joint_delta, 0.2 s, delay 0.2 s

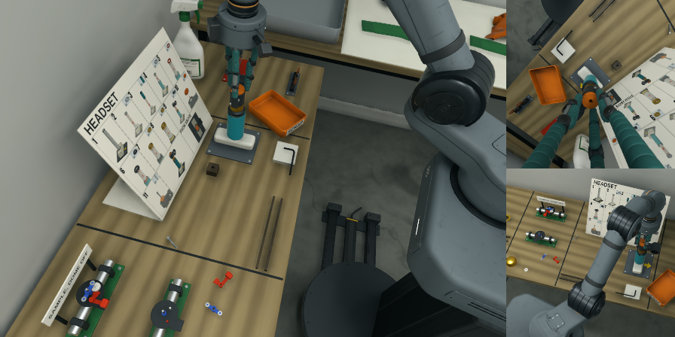R joints 29 -21 41 87 -16 61 -36, 614 -134 223, 0 0 -100, -20 98 0, 33. Torso joints 811. Base. Camera 341 475 792, 19 -56 -81, -90 -42 8

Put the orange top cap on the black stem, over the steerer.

R500500500500500499500513 B500500500
